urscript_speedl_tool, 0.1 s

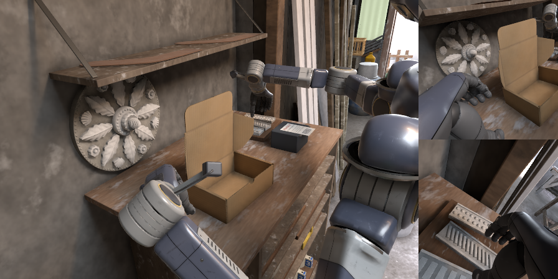R 179 459 1244, -12 99 9, 54 -1 84, 58, tips 15 10 124, 22 84 125, 4 83 125, -12 84 122, -28 86 109. L -76 380 532, 26 82 51, 44 38 -82, 56, tips 15 -11 125, 21 -82 125, 4 -82 125, -13 -83 122, -27 -85 109. Base. Camera 559, -2 42 91, 100 6 0

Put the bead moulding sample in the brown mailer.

speedl(in_tool([0.047, 0.069, 0.028, -0.01, 0.00, 0.35]), a=5) # right
rq_move(102) # right
set_thumb([0.000, 0.000, 0.000]) # right
set_index([0.000, 0.000, 0.000]) # right
set_middle([0.000, 0.000, 0.000]) # right
set_ring([0.000, 0.000, 0.000]) # right
set_little([0.000, 0.000, 0.000]) # right
speedl(in_tool([0.000, 0.000, 0.000, 0.00, 0.00, 0.00]), a=5) # left
rq_move(106) # left
set_thumb([0.000, 0.000, 0.000]) # left
set_index([0.000, 0.000, 0.000]) # left
set_middle([0.000, 0.000, 0.000]) # left
set_ring([0.000, 0.000, 0.000]) # left
set_little([0.000, 0.000, 0.000]) # left
set_base([0.000, 0.000, 0.00])
